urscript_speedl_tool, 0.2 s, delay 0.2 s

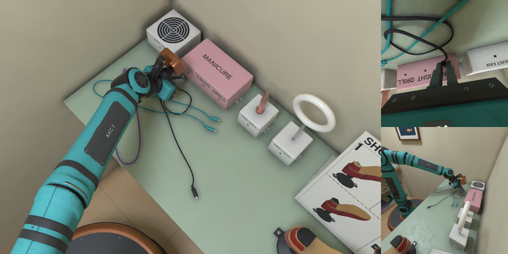R -44 940 570, 53 68 51, -69 0 72, 11. Camera 1844, 0 92 39, 100 0 0

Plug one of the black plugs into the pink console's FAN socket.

speedl(in_tool([-0.030, 0.003, 0.046, 0.00, 0.00, 0.00]), a=5)
rq_move(255)
